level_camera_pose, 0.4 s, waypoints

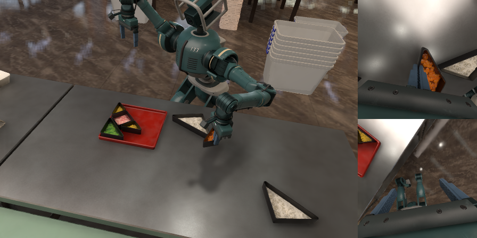R -219 582 1295, 0 100 0, -66 0 75, 110. L 208 747 745, -2 100 6, -29 -6 96, 2. Base. Camera 837, 5 65 76, 100 -7 0
R445646574500600500434500575110 L552687436498600506471494596002 B500500500

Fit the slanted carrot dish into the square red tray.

L524687443495600504417494556000
